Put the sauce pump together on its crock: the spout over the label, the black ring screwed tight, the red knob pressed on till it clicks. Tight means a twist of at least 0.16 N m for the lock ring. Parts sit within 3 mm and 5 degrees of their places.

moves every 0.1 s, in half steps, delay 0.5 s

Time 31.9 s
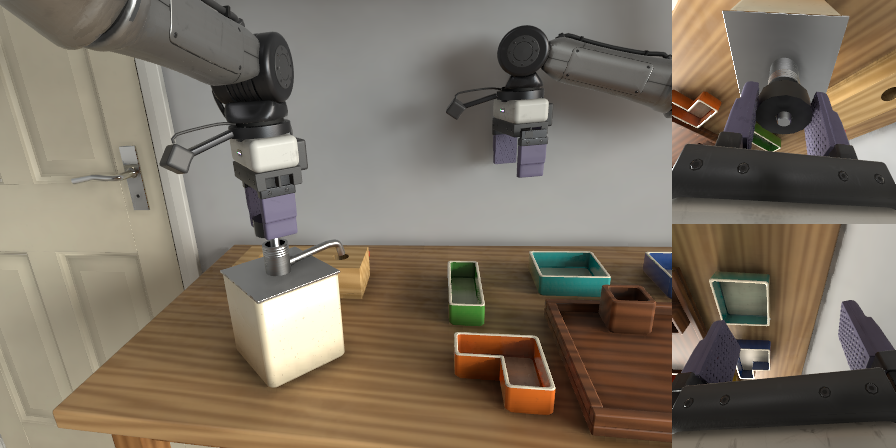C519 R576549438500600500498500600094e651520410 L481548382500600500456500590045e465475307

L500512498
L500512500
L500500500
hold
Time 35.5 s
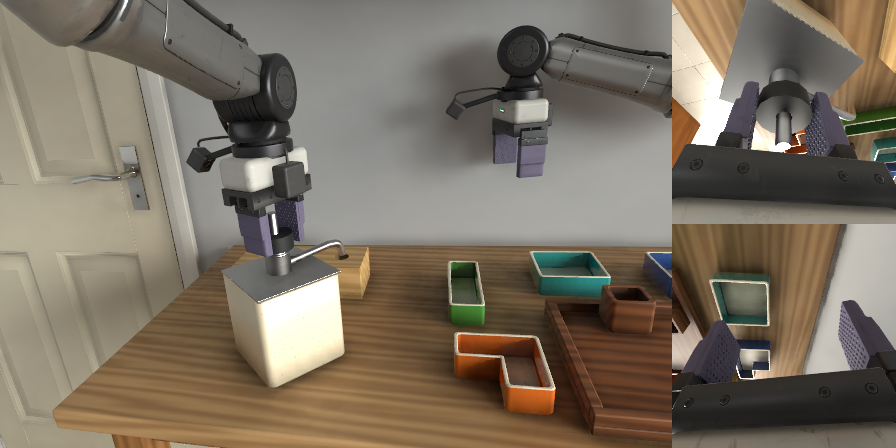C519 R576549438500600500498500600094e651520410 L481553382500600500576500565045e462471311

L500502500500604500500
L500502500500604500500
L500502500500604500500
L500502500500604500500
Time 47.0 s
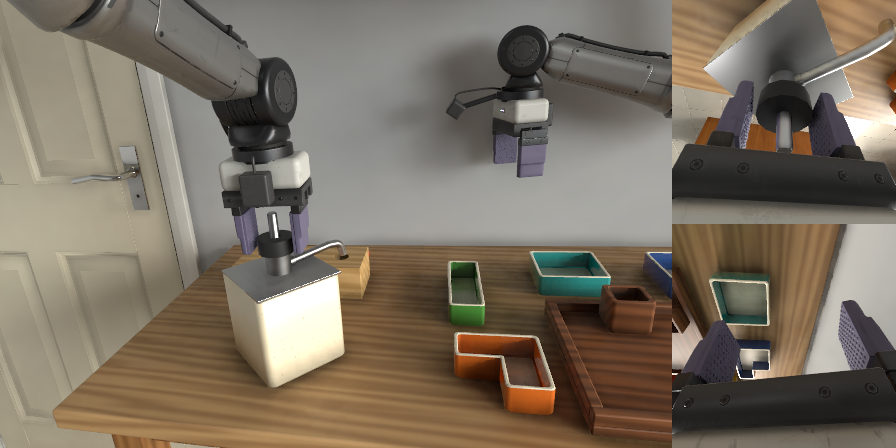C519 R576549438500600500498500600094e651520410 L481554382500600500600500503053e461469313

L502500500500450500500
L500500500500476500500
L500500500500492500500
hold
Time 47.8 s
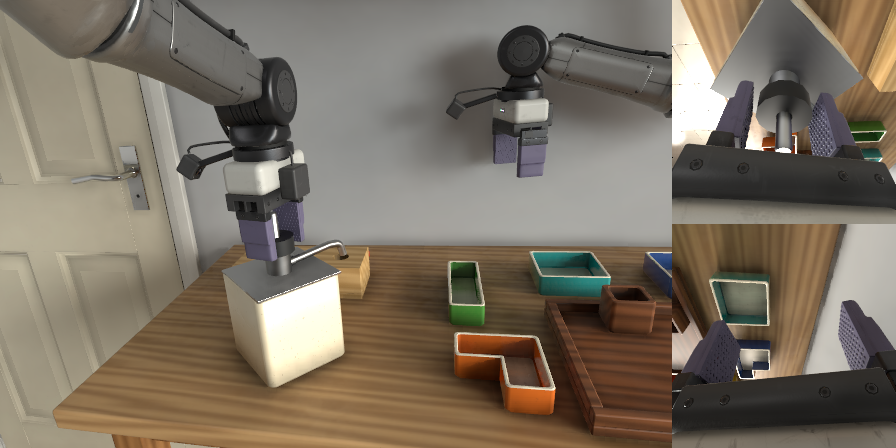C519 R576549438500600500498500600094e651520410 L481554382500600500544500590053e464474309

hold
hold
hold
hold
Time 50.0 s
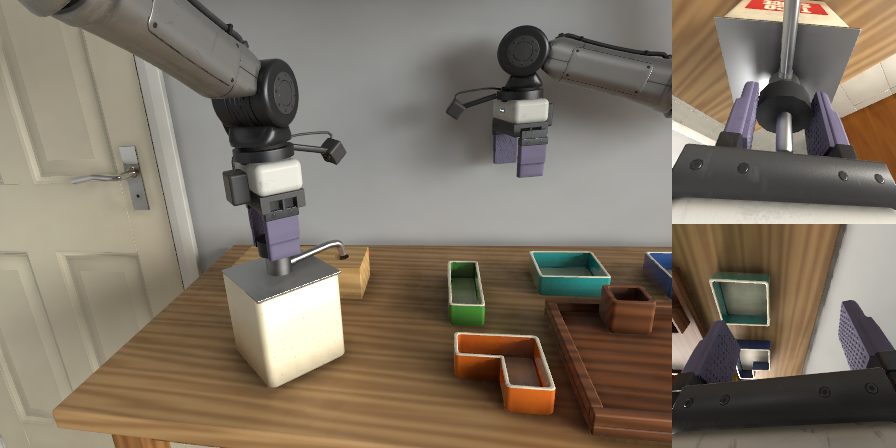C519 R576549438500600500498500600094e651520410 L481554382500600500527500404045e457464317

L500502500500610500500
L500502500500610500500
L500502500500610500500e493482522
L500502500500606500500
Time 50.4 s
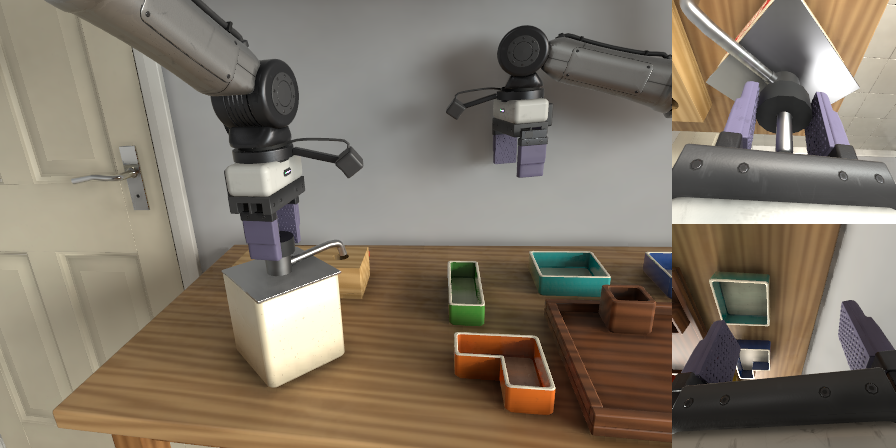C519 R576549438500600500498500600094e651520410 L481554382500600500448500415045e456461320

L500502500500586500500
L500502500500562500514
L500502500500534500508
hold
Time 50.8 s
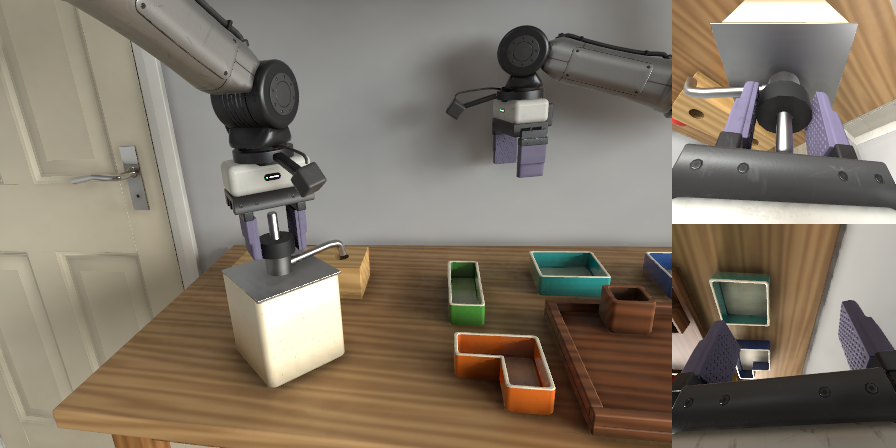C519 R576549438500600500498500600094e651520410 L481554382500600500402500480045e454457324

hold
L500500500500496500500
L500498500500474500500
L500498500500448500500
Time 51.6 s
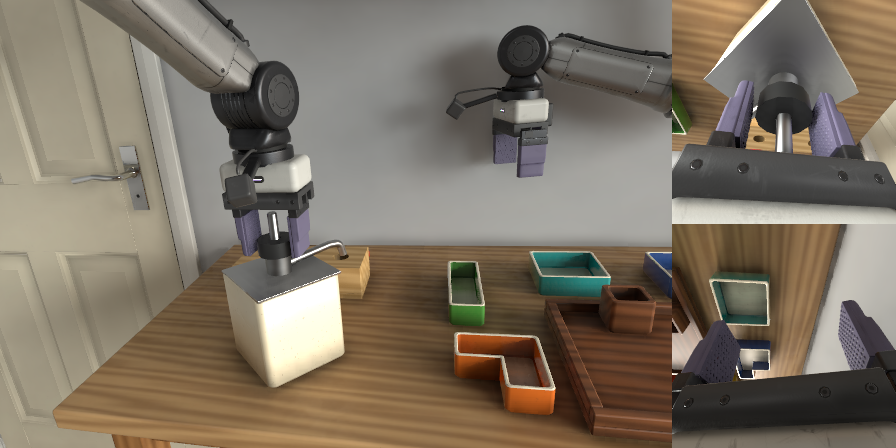C519 R576549438500600500498500600094e651520410 L481554382500600500402500521053e454456326

L500500500500398500500
L500500500500398500500
L500500500500398500500
L500500500500400500500
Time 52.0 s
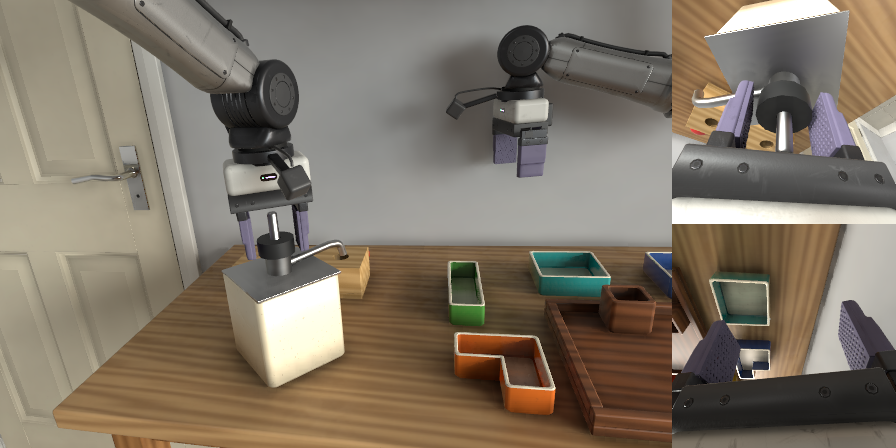C519 R576549438500600500498500600094e651520410 L481554382500600500409500458053e455459322

L500500500500398500500
L500502500500398500500
L500500500500400500500e506510492
L500500500500398500500
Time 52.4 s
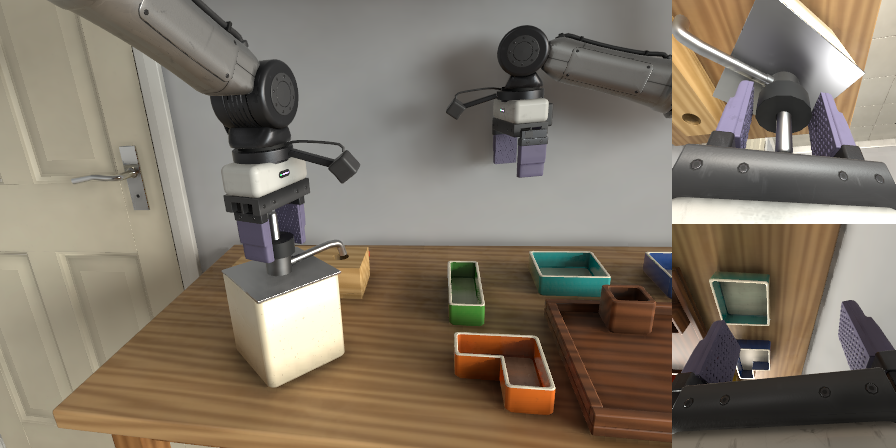C519 R576549438500600500498500600094e651520410 L481554382500600500464500407053e456462319

L500500500500398500500
L502502500500398500500
L500500500500398500500
L500500500500400500500
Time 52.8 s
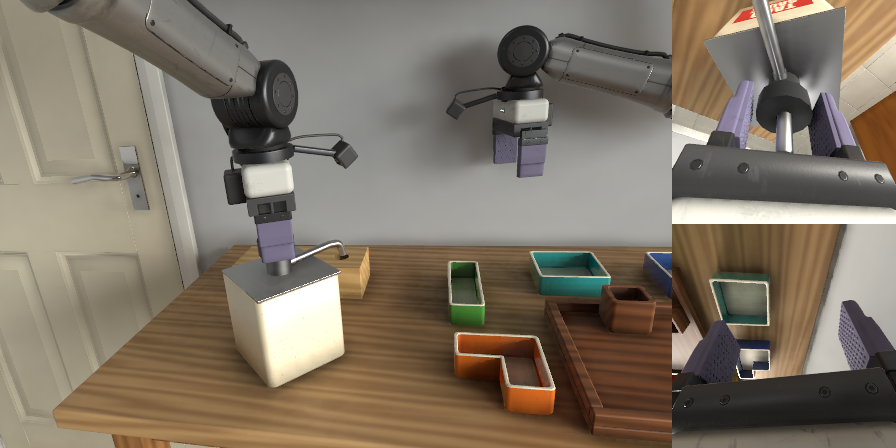C519 R576549438500600500498500600094e651520410 L481554382500600500529500404053e457464317

L500500500500400500500e506512492
L500500500500398500500
L500500500500398500500
L500500500500398500500
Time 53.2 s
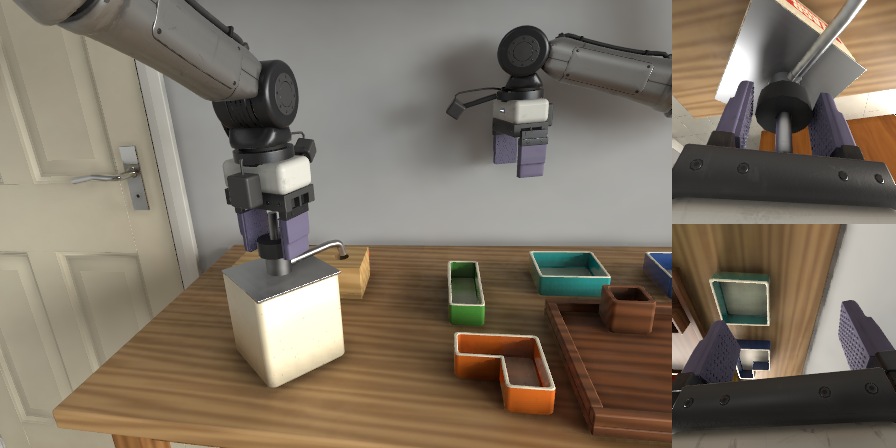C519 R576549438500600500498500600094e651520410 L481554382500600500591500460053e460468314

L500500500500398500500
L500500500500402500500e506510492
L500500500500424500500
L500500500500450500500
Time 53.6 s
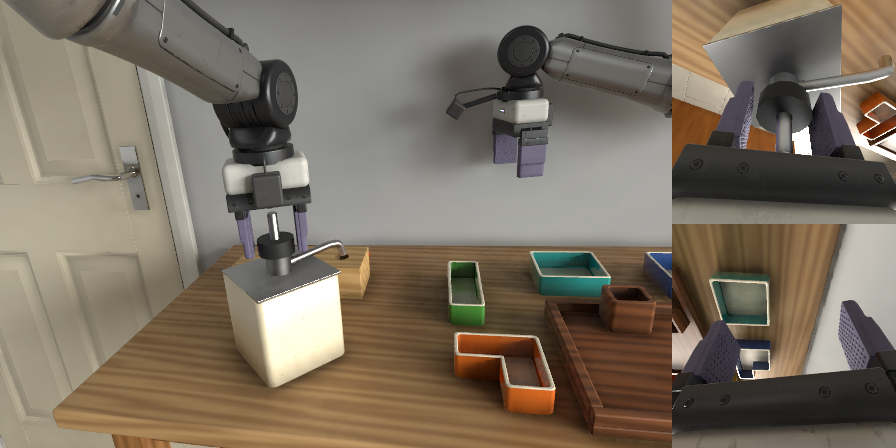C519 R576549438500600500498500600094e651520410 L481554382500600500594500533053e462471312

L500500500500476500500
L500500500500492500500
hold
L500500498500500500480
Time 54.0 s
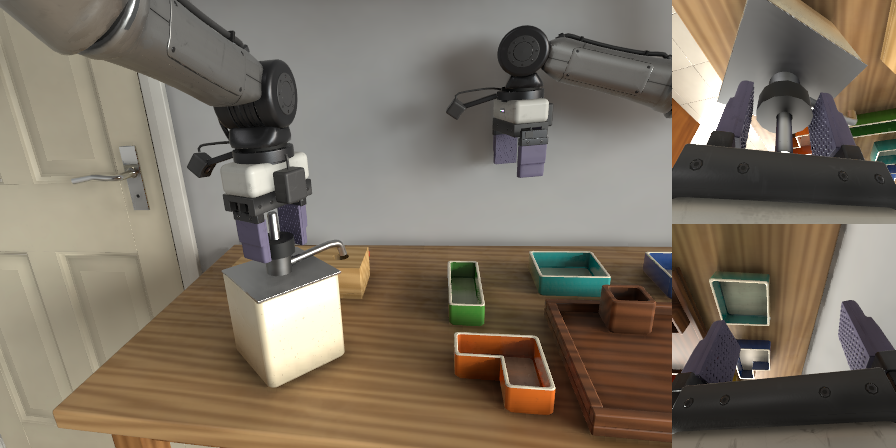C519 R576549438500600500498500600094e651521410 L481554382500600500552500586053e463474310

hold
L500500500
hold
hold
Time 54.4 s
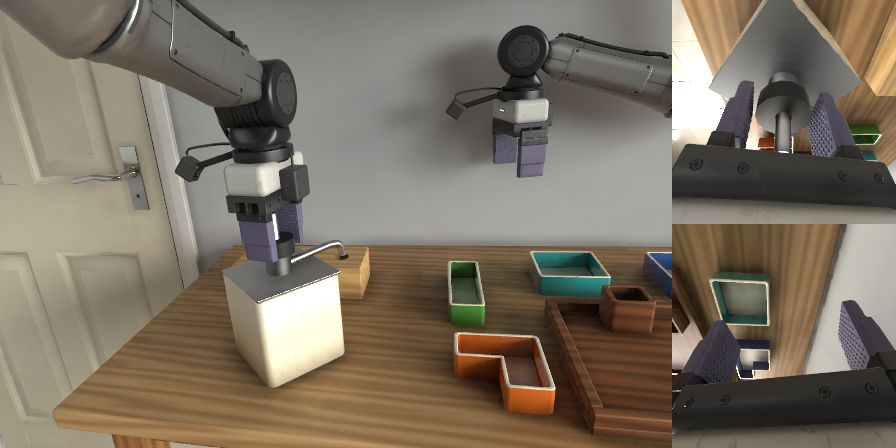C519 R576549438500600500498500600094e651520410 L481554382500600500541500591053e464474310

hold
hold
hold
L500502500500528500500
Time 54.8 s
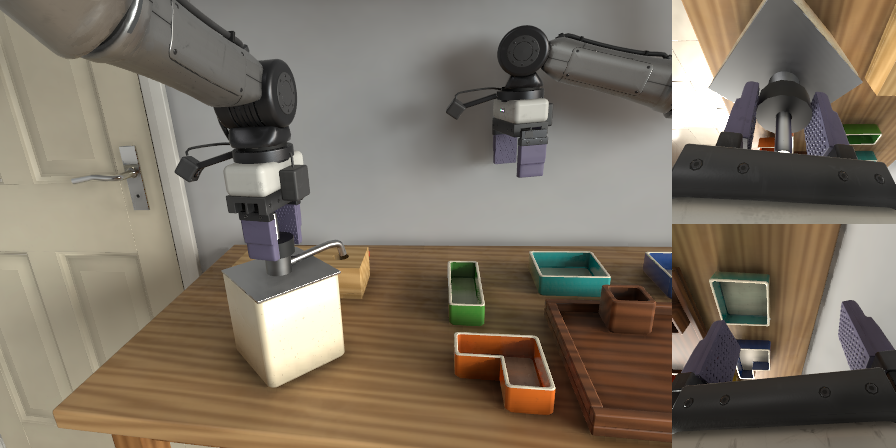C519 R576549438500600500498500600094e651520410 L481554382500600500542500591044e464474310

L500502500500558500500
L500502500500584500500
L500502500500600500500
L500502500500608500500
L500502500500608500500e487480515
L500502500500610500500
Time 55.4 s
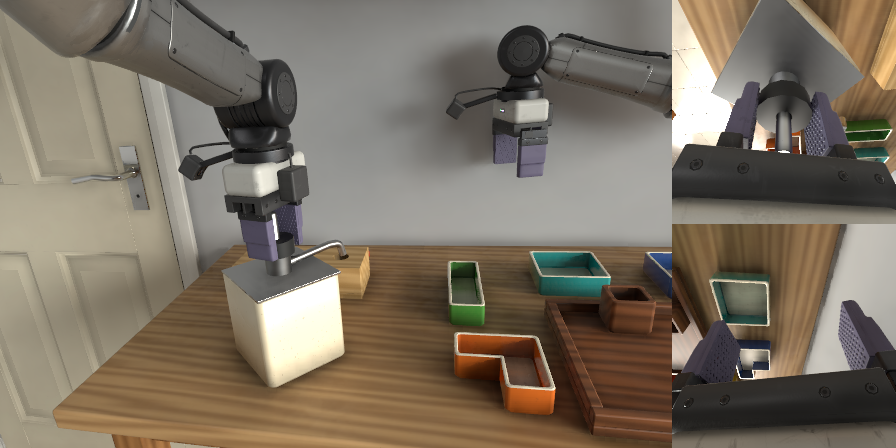C519 R576549438500600500498500600094e651520410 L481554382500600500559500581044e463473310

L500502500500610500500
L500502500500608500500
L500502500500608500500
L500502500500610500500
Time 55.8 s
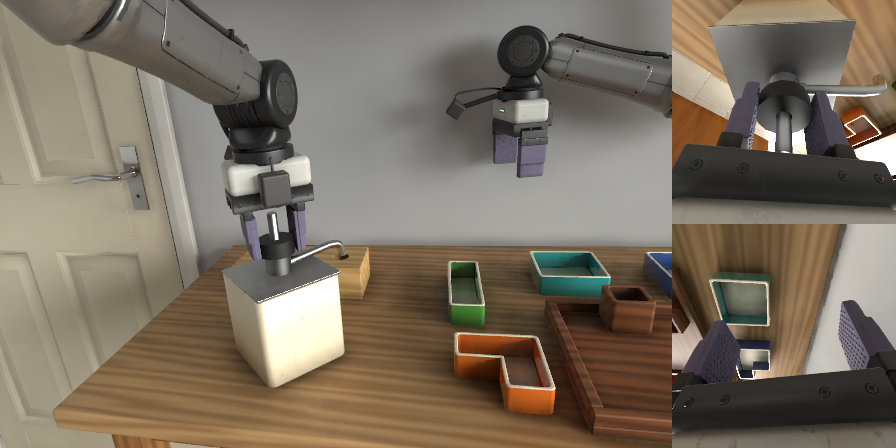C519 R576549438500600500498500600094e651520410 L481554382500600500599500516044e461470313

L500502500500610500500
L500502500500608500500e491484518
L500502500500608500500
L500502500500610500500
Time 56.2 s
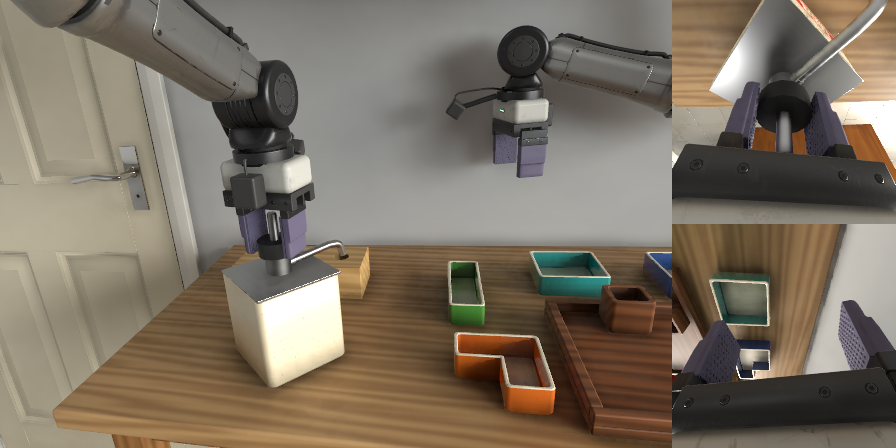C519 R576549438500600500498500600094e651520410 L481554382500600500579500439044e459467315

L500502500500610500500
L500502500500608500500
L500502500500608500500
L500502500500600500500e491480520
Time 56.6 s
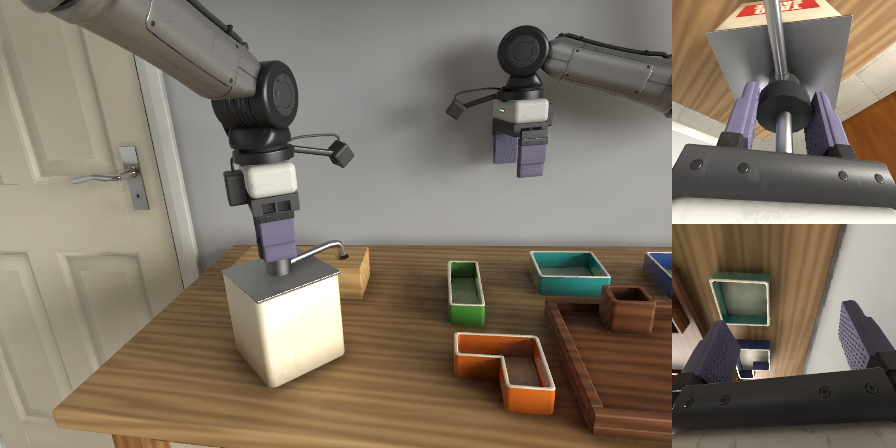C519 R576549438500600500498500600094e651520410 L481554382500600500510500400044e457463318

L500502500500590500500
L500502500500576500500
L500502500500564500500
L500502500500554500500
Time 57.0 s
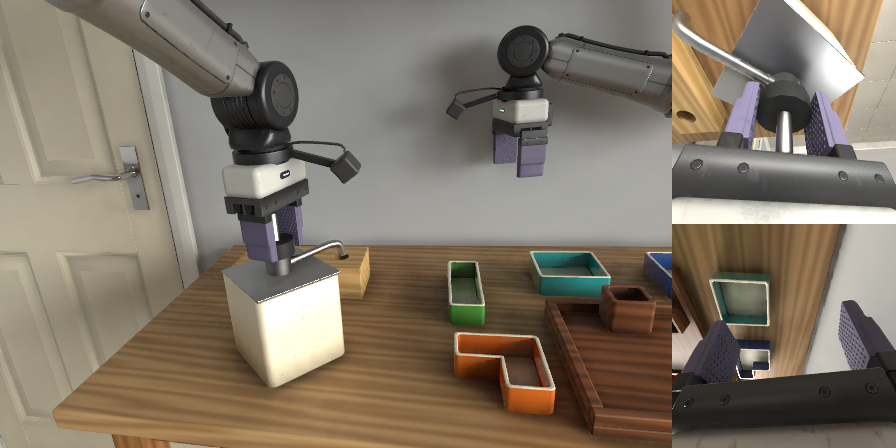C519 R576549438500600500498500600094e651520410 L481554382500600500434500425044e456461321

L500502500500542500500
L502502500500532500500
L502502500500526500500
L502502500500516500500
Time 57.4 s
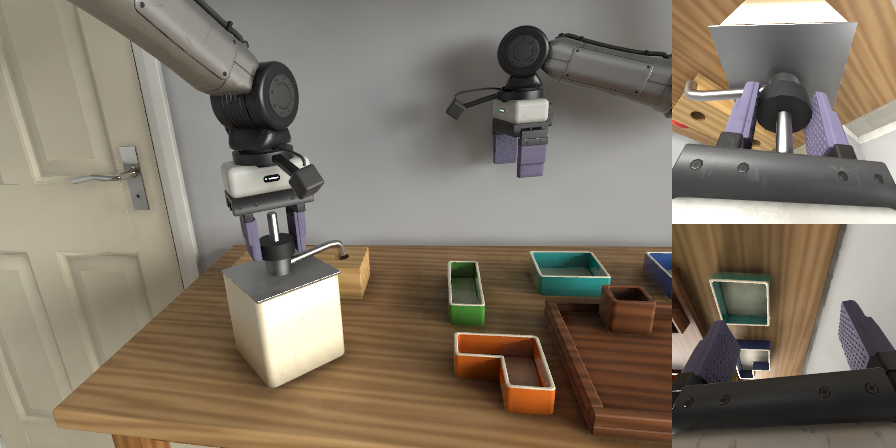C519 R576549438500600500498500600094e651520410 L481555382500600500404500473044e454457324

hold
hold
L502502498500504500514
L502502500500504500513
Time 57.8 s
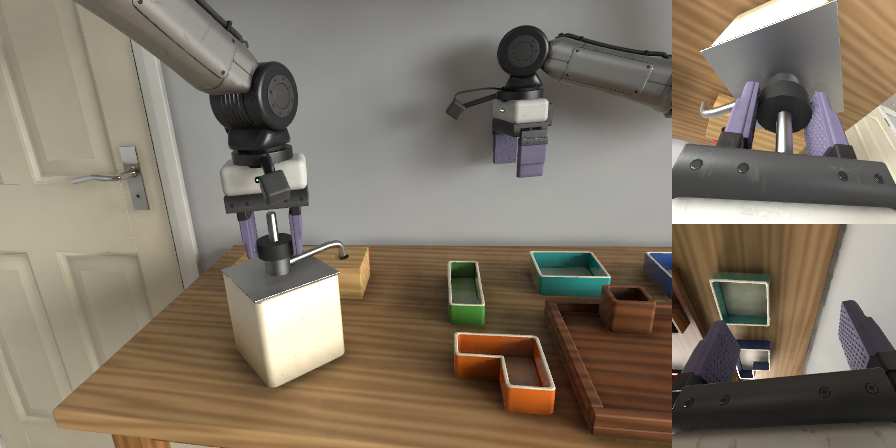C519 R576549438500600500498500600094e651520410 L481555382500600500400500498044e454456325

hold
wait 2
L500500500
hold
hold
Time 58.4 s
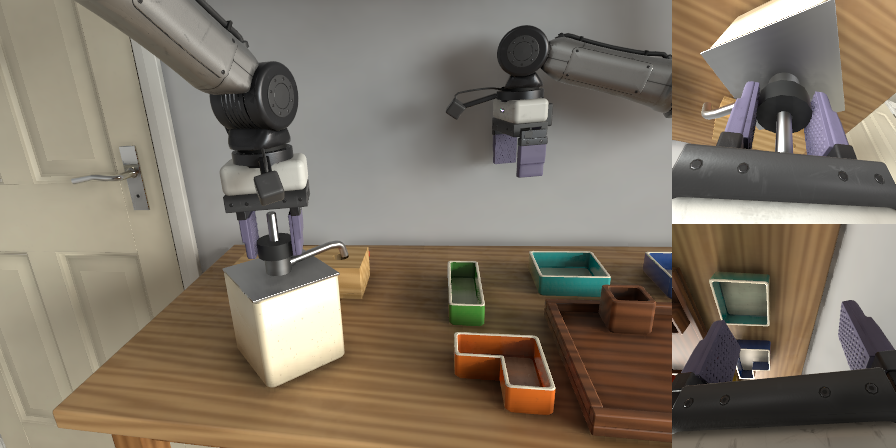C519 R576549438500600500498500600094e651520410 L481555382500600500400500500044e454456325

L500482500500500500508
L500464500500498500500
L500446500500492500500
L500436502500484500500
L505440512500470500500
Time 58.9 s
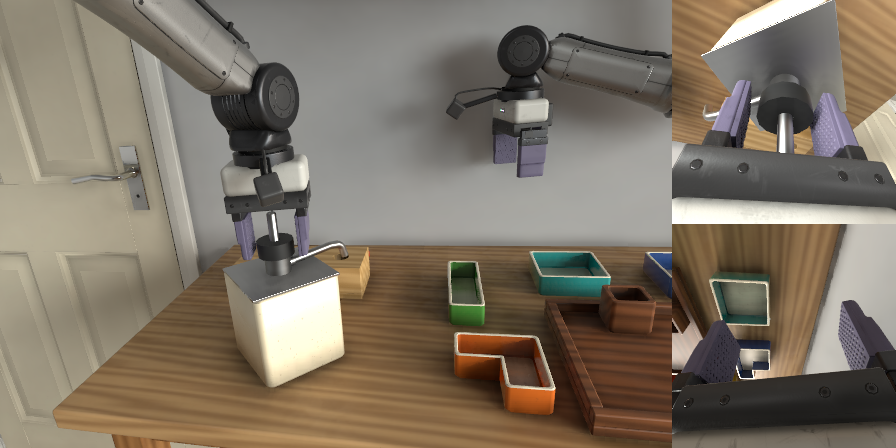C519 R576549438500600500498500600094e651520410 L481555382500600500400500501057e454456325

L511452527500456500500
L519472549500444500500
L526488568500434500500
L534508580500424500500
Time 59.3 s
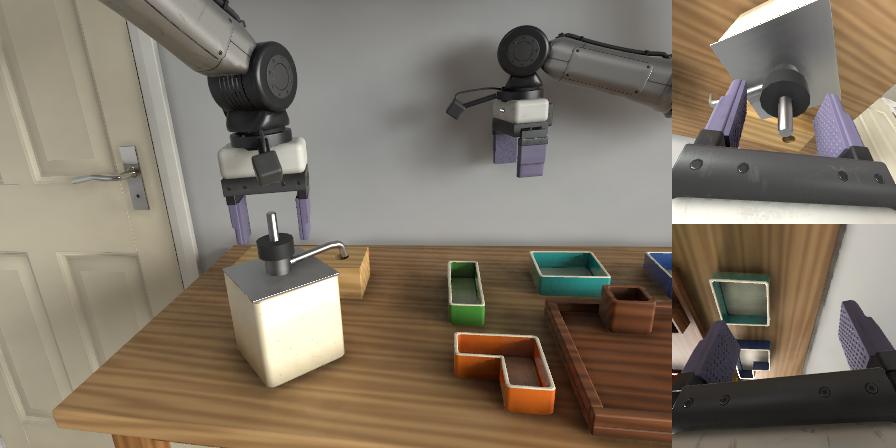C519 R576549438500600500498500600094e651520410 L482546382500600500400500497065e453451321

L535522586500418500500e517544585
L537532588500414500500e523546587
L535536588500414500500
L533542584500414500500
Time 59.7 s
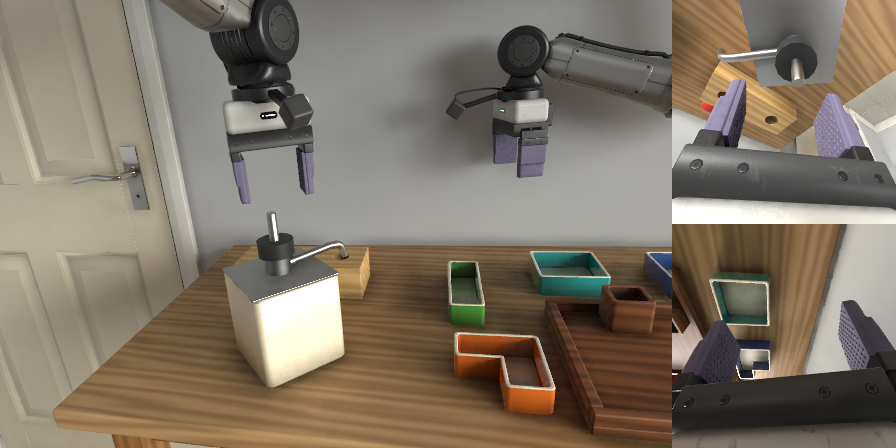C519 R576549438500600500498500600094e651520410 L484537390500600500407500462065e453453327

L533544584500412500500
L533548584502412500500
L534550582502414500500
L532552578500414502500
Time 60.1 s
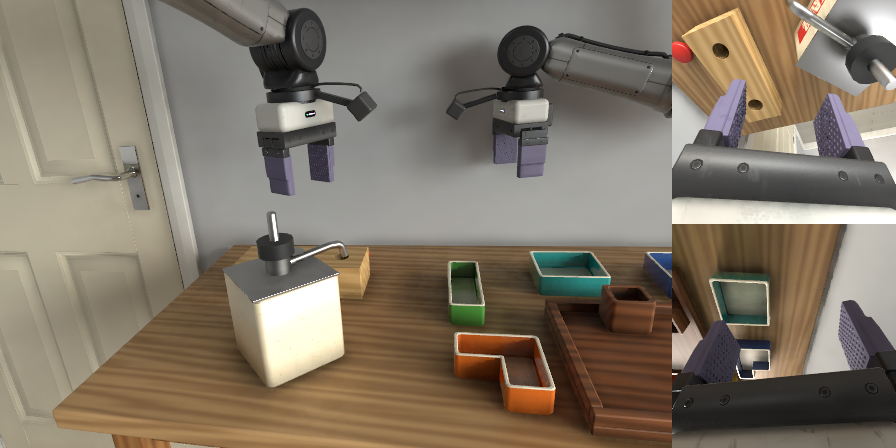C519 R576549438500600500498500600094e651520410 L492542408500600500446500416065e458463345

L532554576500414502500
L530560574502414500500e573546560
L526566568502418500500
L521570557502442502500
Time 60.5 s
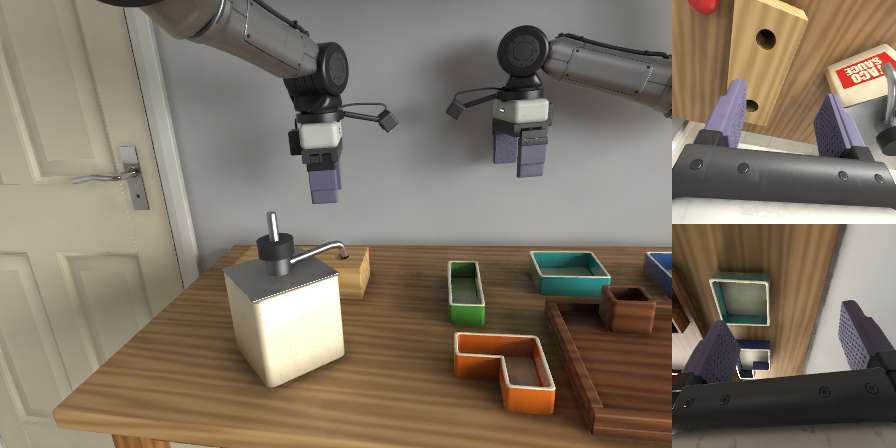C519 R576549438500600500498500600094e651520410 L499552427500600500509500400065e468476360

L516570541500468502500
L507552522502486500500
L501534510
L496516502
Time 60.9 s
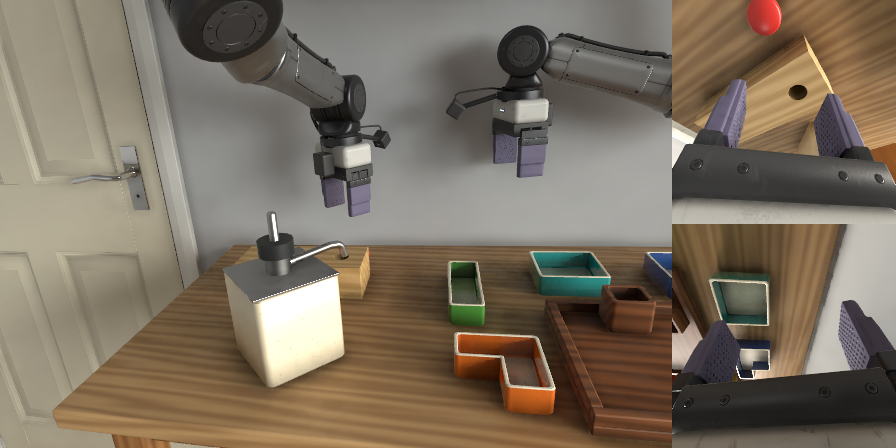C519 R576549438500600500498500600094e651520410 L506565443501600500567499426065e484486374

L498506500500502502500
hold
hold
L500514500
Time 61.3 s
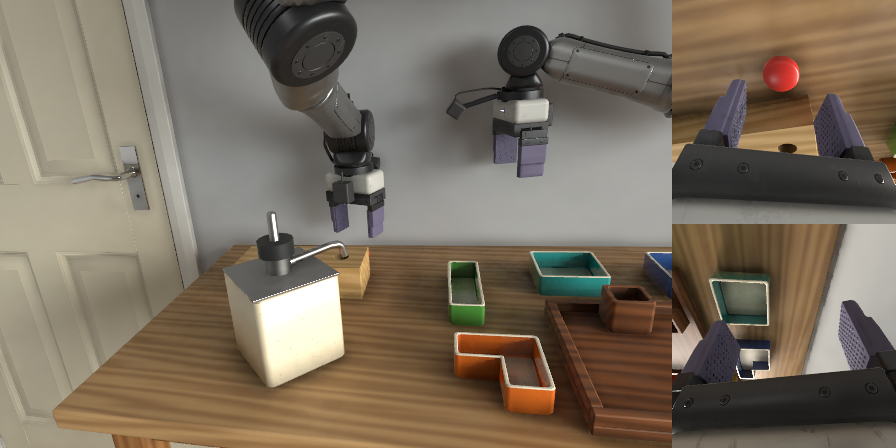C519 R576549439500600500498500600094e651520410 L509577450501600500582499443065e495491380

L500532500
L502544500
L500548500500500500484
L498538500
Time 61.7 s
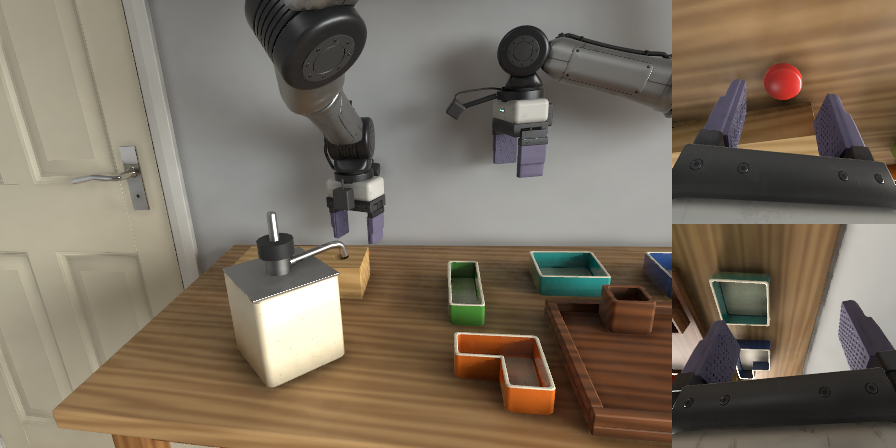C519 R576549438500600500498500600094e651520410 L508579451500600500581500442065e497491381

L500524498
L500510500
hold
hold
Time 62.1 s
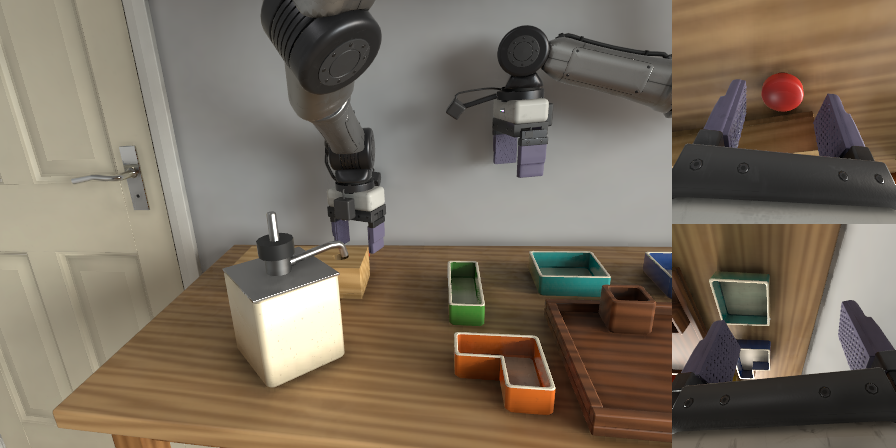C519 R576549438500600500498500600094e651520410 L508586451500600500581500442065e505494384

L500500500500500500478
hold
hold
hold
